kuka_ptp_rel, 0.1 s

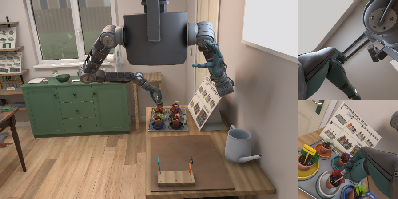R joints -20 45 -117 111 -68 -44 39, -268 -48 1053, 5 13 -99, -10 99 12, 0, tips 15 39 125, 21 55 126, 4 55 125, -13 48 122. L joints -48 16 16 138 -2 71 77, 234 227 1481, 34 -84 42, -1 -45 -89, 96, tips 15 12 123, 21 -106 124, 4 -106 125, -13 -107 122. Torso joints 675. Base. Camera 1347 162 1688, -92 -15 -36, -14 99 -4

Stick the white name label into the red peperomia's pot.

R: GRIP(0.0)
R: SET_thumb({thumb_x 0.2, thumb_y 4.7, thumb_z -1.7})
R: SET_index({index_x 0.8, index_y -3.1, index_z -1.4})
